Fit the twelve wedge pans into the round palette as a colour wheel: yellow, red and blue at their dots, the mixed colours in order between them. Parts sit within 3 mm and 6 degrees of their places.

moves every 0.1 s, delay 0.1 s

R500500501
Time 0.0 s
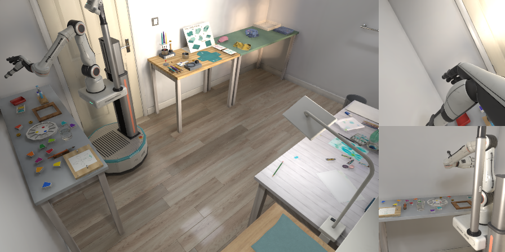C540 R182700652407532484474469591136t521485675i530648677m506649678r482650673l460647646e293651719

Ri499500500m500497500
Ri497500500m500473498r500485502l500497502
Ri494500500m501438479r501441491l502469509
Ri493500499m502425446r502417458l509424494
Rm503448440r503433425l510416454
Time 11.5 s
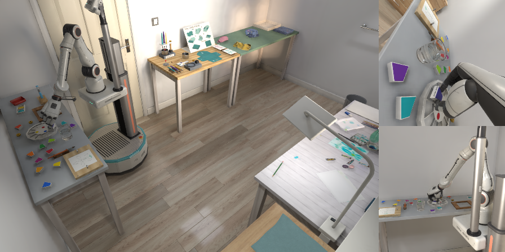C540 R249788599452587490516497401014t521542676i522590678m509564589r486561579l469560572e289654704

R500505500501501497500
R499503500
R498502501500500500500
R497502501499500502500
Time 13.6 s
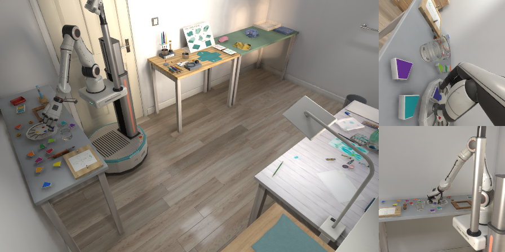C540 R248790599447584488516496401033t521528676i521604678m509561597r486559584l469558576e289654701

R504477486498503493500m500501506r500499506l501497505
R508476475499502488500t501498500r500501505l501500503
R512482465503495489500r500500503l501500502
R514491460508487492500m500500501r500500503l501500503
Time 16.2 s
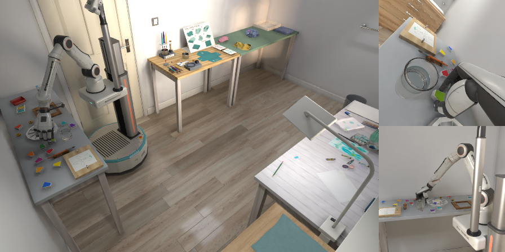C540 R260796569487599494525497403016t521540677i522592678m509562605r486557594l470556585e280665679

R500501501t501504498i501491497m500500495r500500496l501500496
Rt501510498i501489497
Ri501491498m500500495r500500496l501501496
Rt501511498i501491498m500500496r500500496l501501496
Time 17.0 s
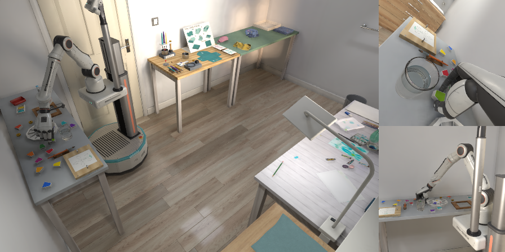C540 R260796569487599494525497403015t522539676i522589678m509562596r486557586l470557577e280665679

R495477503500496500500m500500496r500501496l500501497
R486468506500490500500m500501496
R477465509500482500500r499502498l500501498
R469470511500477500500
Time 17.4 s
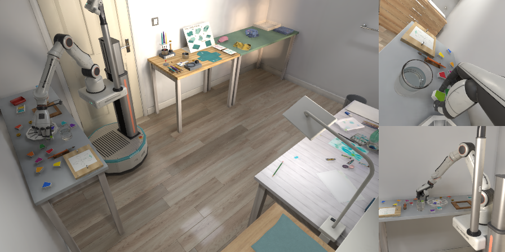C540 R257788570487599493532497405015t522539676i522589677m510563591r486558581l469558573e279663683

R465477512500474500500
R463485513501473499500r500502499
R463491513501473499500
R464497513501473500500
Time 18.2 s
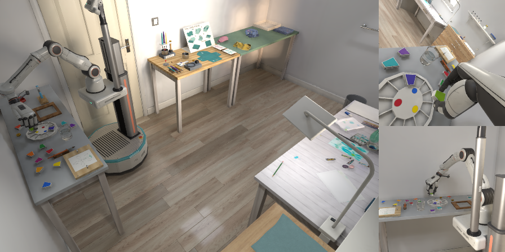C540 R229778579495599486588498453015t522539676i522589677m510564589r486561579l469559572e258675676

R491514504500493500500
R497509502
R500503501
hold
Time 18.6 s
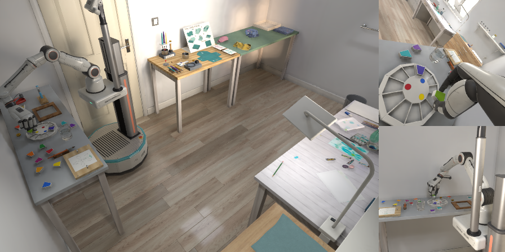C540 R224784581497599486593497464015t522539676i522589677m510564589r486561579l469559572e253682672

hold
hold
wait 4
R499503500499500500500
R499508500498501501500
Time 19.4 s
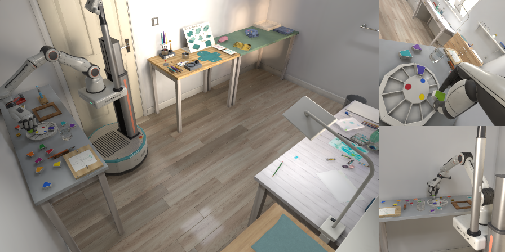C540 R224784581497599486593498464015t522539676i522589677m510564589r486561579l469559572e253682672

R500512500497501501500
R500511500495500502500
R500510501495500502500
R500507502
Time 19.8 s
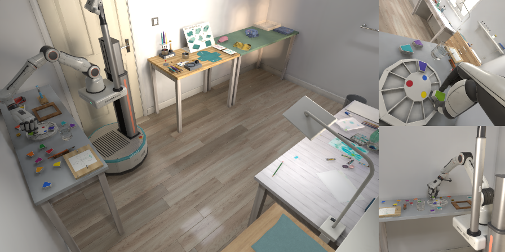C540 R224789580496598482593497464015t522539676i522589677m510564589r486561579l469559572e253682672

R501503503
R502501504
R502500504502500500500
R501500503504500499500
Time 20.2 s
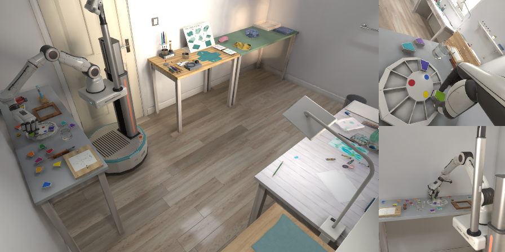C540 R224791581495598480593497463015t522539676i522589677m510564589r486561579l469559572e253681673

R500500500506500497500
R499501499507500497500
Rt500511498
hold
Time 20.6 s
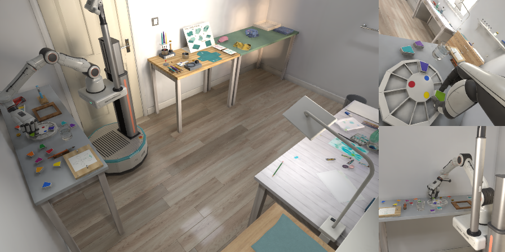C540 R224792581498599488593498463015t522540676i522589677m510564589r486561579l469559572e252685670

R500499502500500500500
hold
Rt500508498i501492498
R500500501t500503499i500497499
Rt500499500i500501500
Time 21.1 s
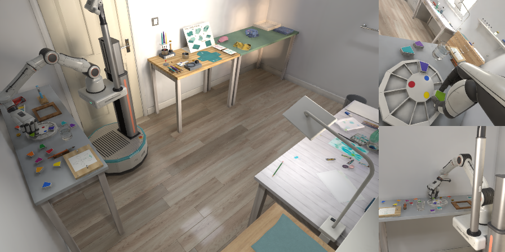C540 R224792581498599489593498463015t521540676i522589677m510564589r486561579l469559572e251685669

R500500501t500499500i500501500
Rt500498500i500501500
Rt500497500i500502500
R500497501t500494500i500506500m500499502r500499502l500499502
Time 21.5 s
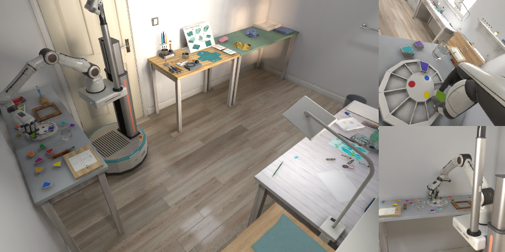C540 R224792581498599489593498463018t521538676i522592678m510564589r486561579l469559572e251685669

R500494501t501490500i500512500m500499507
R501490501t501486500i500516500m499499508r500497508l500499506
R503484499499499500500t500486500i500516500m499500509r500498506l502496506
R507478495498498500500m500500508l501498507
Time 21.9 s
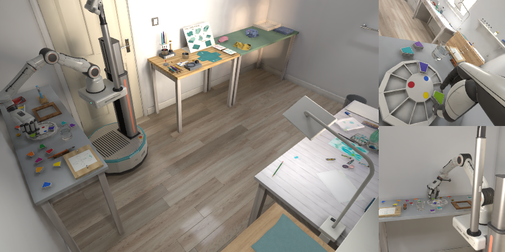C540 R224790581498599489593498463034t521527676i521604678m509562596r486559583l469558575e252685670

R516475486495496502500m500500506r500500503l501499506
R526476477492493503500m500500504r500500503
R534480470490490503500r500500503
R538486467489489503500r500500503l500500501
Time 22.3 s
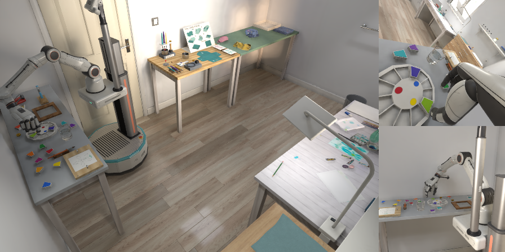C540 R231781574496598481595498469048t521518676i521614678m509562604r486558589l470555583e256681670

R539490465488489502500r500500503l500500501
R540493464487489502500
R539497465487489501500r500499502
R539498465487489500500
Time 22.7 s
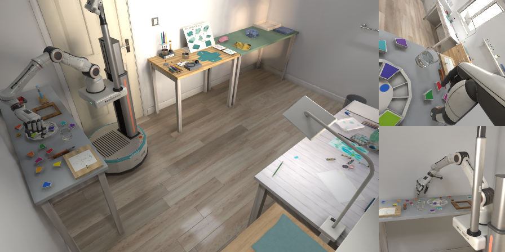C540 R248776558497593465599498486049t521518676i521614678m509562605r486558593l469555584e263681666

R538500464486488500500
R538502464486489500500
R538504464486489499500
R538505464486489498500
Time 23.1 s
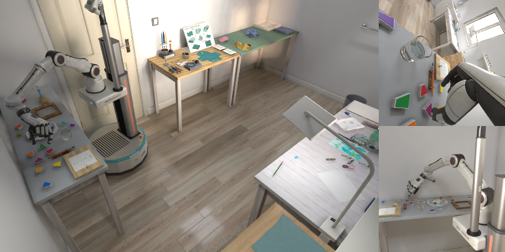C540 R265776541504585448600498504049t521518676i521614678m509562605r486557594l470555585e267686659

R537508464486489498500
R536509465487489498500
R532510469489490497500
R524510476491493497500
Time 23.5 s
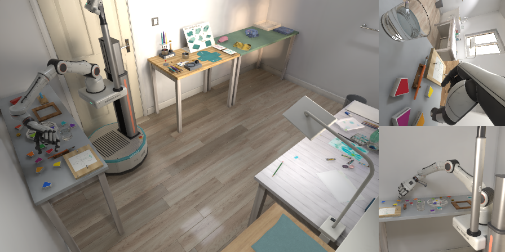C540 R282779523516574434598498521049t521518676i521614678m509562605r486557594l470555585e271698649

R516509485493495498500
R509507491495497498500
R504504496
R501502499
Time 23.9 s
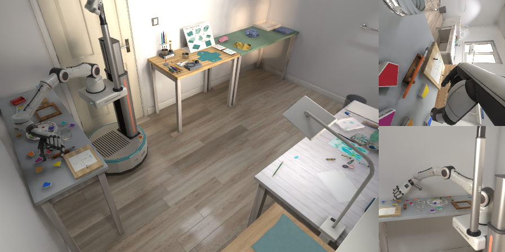C540 R291783515524567429595498530049t521518676i521614678m509562605r486557594l470555585e272710644

R500500501499500500500
R500500502
hold
hold
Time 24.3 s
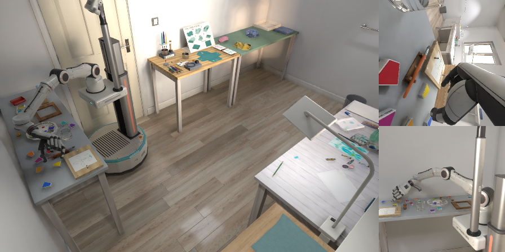C540 R291784514524566429595498530049t521518676i521614678m509562605r486557594l470555585e272711643

hold
hold
hold
R500498502
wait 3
R500509502500499500500t501503500i500497500
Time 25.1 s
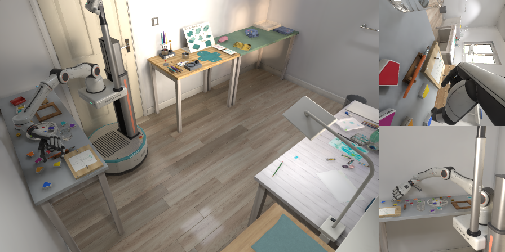C540 R291783514524566429595498530049t521518676i521614678m509562605r486557594l470555585e272710643

R499519504t501509500i500492500
R499526504500499500500t500512500i500488500
R500524503t500511500i500489500
R500518502t500510500i500489500
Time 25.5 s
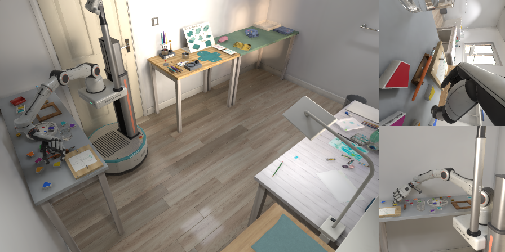C540 R291791515525566429595498531037t522526676i522606678m509562605r486557594l470555585e271714642

R500510502t500509500i500490500
R500504502t500508500i500496500
Rt500498500i499500500
Rt501502499i500495499m500500499r500501498l501500499
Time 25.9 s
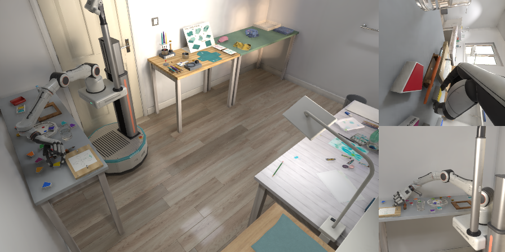C540 R291796515525566429595498531022t521536677i522597678m509562605r486557594l470555585e271717641

Rt502507498i501490498m500499495r500500496l501501496
Rt502511498i502488497r500500496
Rm500500495r500500496l501501496
Rt501512498i501488498m500500495r499500496l501501497
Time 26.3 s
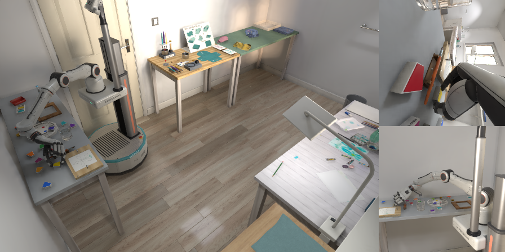C540 R291797515525566429595498531021t521536676i522595678m509561601r486557590l470556581e271717641

Ri501489498r499500496l500501497
R500497502m500500496r500501496l500500497
R499487503500502500500m500500496r500501496l500501497
R497476505500505499500
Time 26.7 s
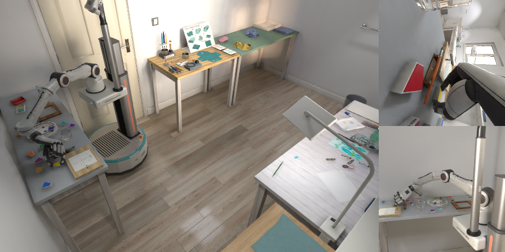C540 R291796516525566429595498531021t521536676i522595678m509562596r486557585l470557577e271716642

R492467510503511498500m500501496r500501496l500501497
R487467515506517497500
R483469519507523497500m500501497r499502498l500501498
R481477523508526497500
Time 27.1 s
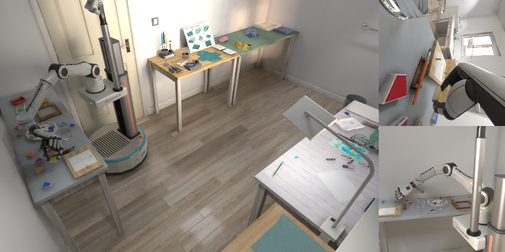C540 R287785519515568428599494515021t521536676i522595678m509562591r486558581l469559573e272699648

R480483524507527498500m500501499r499502499
R478486524507527499500
R478489525506528500500
R477491525505529501500
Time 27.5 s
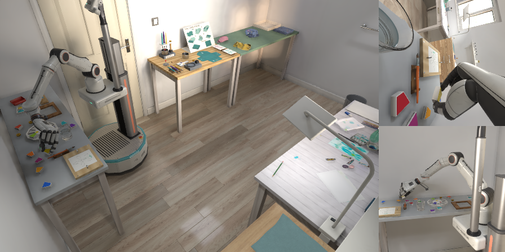C540 R277778529490575435596491475022t521536676i522595678m509563589r485560580l469559573e276679662

R477493525505528502500
R476495525505528503500
R476497525504528504500
R475499525503528504500
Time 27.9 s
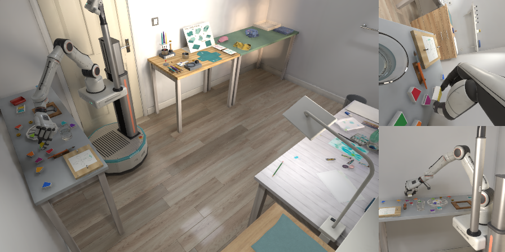C540 R265775540464579451577495437022t521536676i522595678m509564589r485560580l469559573e282667675

R474500525503529505500
R473501526503529506500
R474502525503528506500
R473504525503529506500
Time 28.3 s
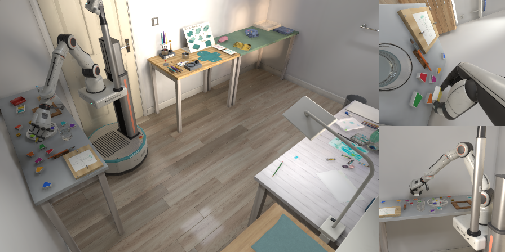C540 R253775552443578474545502410022t521536676i522595678m509564589r485560580l469559573e287663681

R474505523502529506500
R474505522502528506500
R474505521501528506500
R474507521501528506500
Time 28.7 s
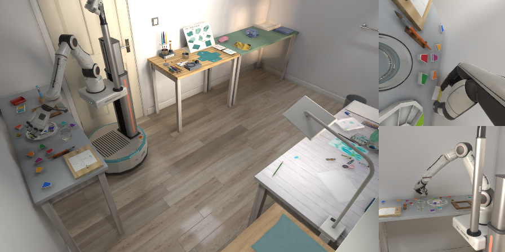C540 R240777564433574503503507400022t521536676i522595678m509564589r485560580l469559573e289664679

R475507519500529506500
R475507518500528506500
R475508518500528506500
R475508518499528506500
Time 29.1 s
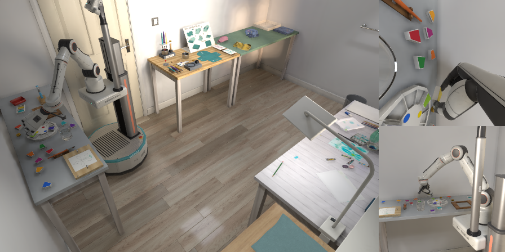C540 R229780575435569531461505408022t521536676i522595678m509564589r485560580l469559573e289669670

R478508515499525506500
R482507512499520505500
R488506508499514503500
R492504505499510502500
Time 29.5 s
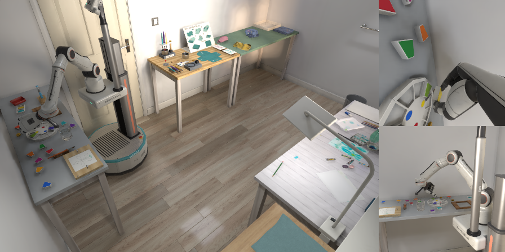C540 R220783583447566552430500428022t521536676i522595678m509564589r485560580l469559573e286678661

R495503503500505502500
R497501502500502501500
R499500501
hold
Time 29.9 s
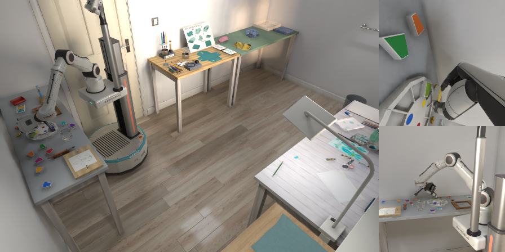C540 R218785585451566557423498436022t521536676i522595678m509564589r485560580l469559573e285682658

hold
R500499501
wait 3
R500503499499500503500
R499508498498499505500
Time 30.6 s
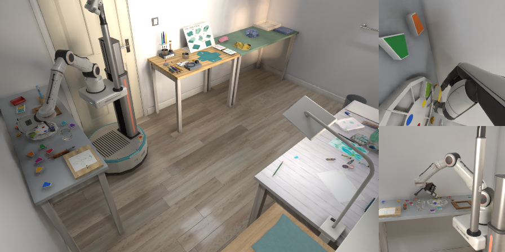C540 R218785584451566557423498436022t521536676i522595678m509564589r485560580l469559573e285682658

R499510499498499505500
R499508500497500505500
R500507501497500504500
R501506502
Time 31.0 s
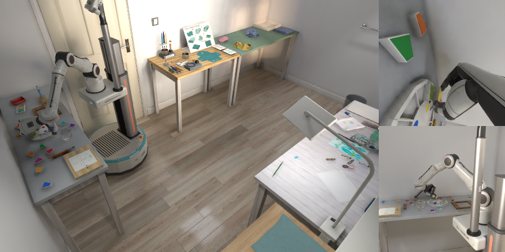C540 R217789583446564554424490436022t521536676i522595678m509564589r485560580l469559573e286685655

R501503503499500501500
R502501503
R503500503501500498500
R502501502503500496500
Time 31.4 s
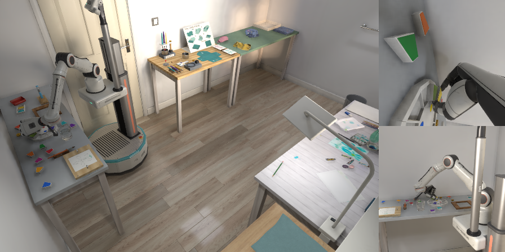C540 R217791584444564553424487436022t521536676i522595678m509564589r485560580l469559573e286685654

R499501501504500495500
R498501500504500494500
R499500500503500496500
hold
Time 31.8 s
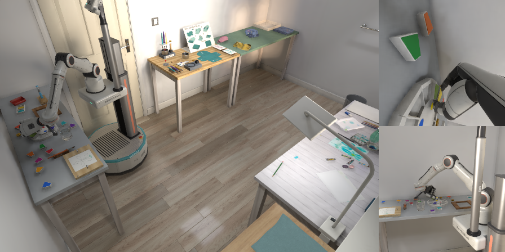C540 R218792584449564557424496435022t521536676i522595678m509564589r485560580l469559573e285686654

hold
hold
R500500501t501506499i501494499
Rt499500500i500500501
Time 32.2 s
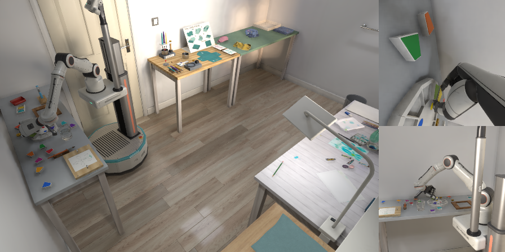C540 R218792584449564558424498435022t521536676i522595678m509564589r485560580l469559573e285686654

R500500502t500499500i500501500
Rt500498500i500501499
Rt500498500i500502499
R500497501t500497500i500502500
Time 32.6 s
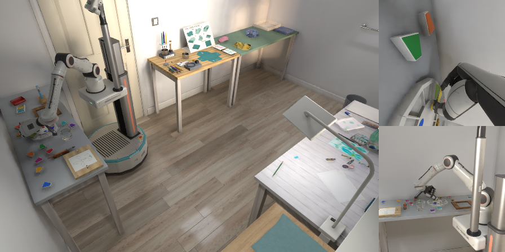C540 R218792584449564558424498435025t521534676i521597678m509564589r485560580l469559573e285686654

R500494501t500491500i500509500m500499506r500499502l501498503
R500490501t500487500i500513500m500499508r500497509l500498504
R502484498500499500500t501487500i500514500m500500508l501497508
R505478493500497500500t501493500m500500508r500499504l500499505
